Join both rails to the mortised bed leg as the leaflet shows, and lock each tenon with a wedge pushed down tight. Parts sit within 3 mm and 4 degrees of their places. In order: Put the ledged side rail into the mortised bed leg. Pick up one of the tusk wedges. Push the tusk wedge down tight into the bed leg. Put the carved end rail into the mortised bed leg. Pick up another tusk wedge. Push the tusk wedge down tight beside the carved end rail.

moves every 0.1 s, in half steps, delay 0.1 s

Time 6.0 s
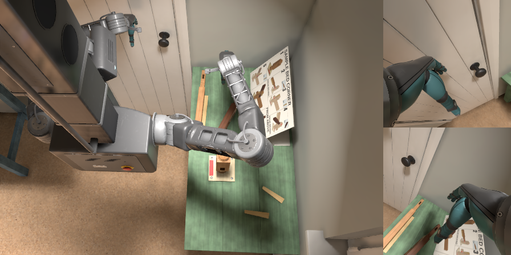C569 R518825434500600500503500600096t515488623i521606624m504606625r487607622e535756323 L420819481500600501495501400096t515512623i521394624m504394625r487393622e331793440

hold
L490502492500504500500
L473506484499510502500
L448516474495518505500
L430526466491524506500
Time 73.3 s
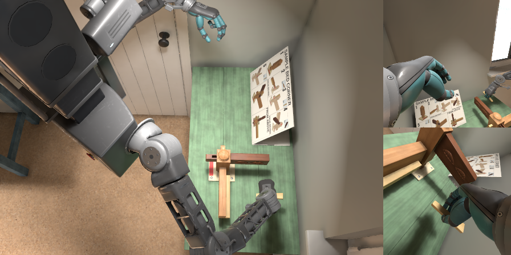C569 R564877313530593478495524597015t515534623i523565625m506563625r490542556e500775250 L507769436528576442409540508027t515474624i524433625m506432625r490460566e396789456

R506418566483488473500e463538501
R499422572485488471500e479532507
R492426576485488471500
R481436581485486471500
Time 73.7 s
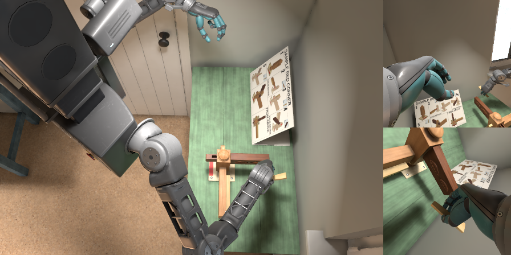C569 R564860329551581472493536593015t515534623i524565625m506563625r490543555e495782251 L507768436528576442408540508027t515474624i524433625m506432625r490460566e396789456

R471444585484486469500
R464454587484486469500
R455466587484486469500 L500504498t500501500i500498500m500498500
R448480583483484471500 L498518490506498501500
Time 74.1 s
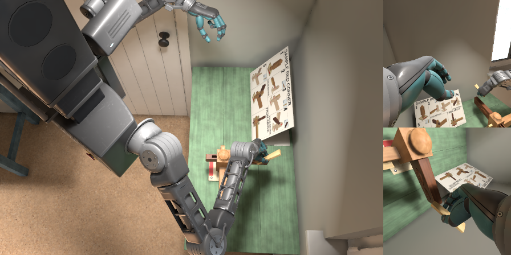C569 R557849347571563470493549587015t515534623i524565625m506563625r490543555e499789258 L507769436528576442408540508027t515474624i524432625m506432625r490460566e396789456

R441492580483482471500e509556555 L495536481513494503500
R438504577483480473500e496562559 L492558469520492507500t500501500
R433516572484480475500 L490576459525490508500
R430528567484478475500 L489584453529488509500
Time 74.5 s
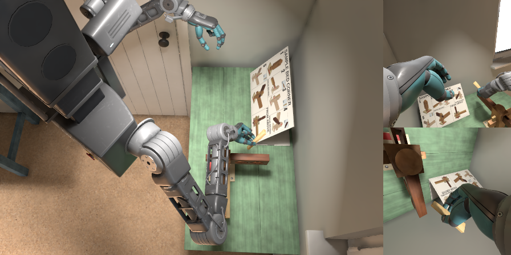C569 R544848364586544474493561579015t515534623i524565625m506563624r490543555e499802271 L506781430527585455406534508030t515475624i524431625m506430625r490460566e392793455

R426538561484478475500 L488590451533488508500
R424544558484476475500 L490590449533488508500
R421550554486476475500 L490590449533486510500
R420554550488476474500 L490590449533486510500
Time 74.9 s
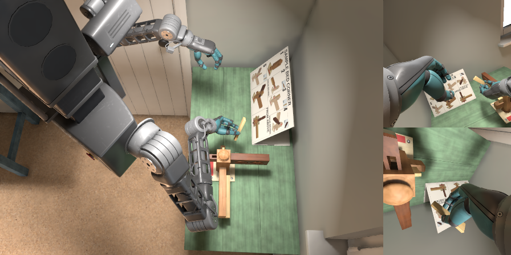C569 R528857377596524486493571570015t515534623i524565625m506563624r490543555e492813282 L504801420524595480403525505030t515476624i524431625m506430625r490460566e388798452

R419558549488476476500 L490590451533488510500
R420560544488476476500 L490592451531488509500
R422560542490476476500 L490592451533488508500
R425558539492478477500 L490592451533486510500
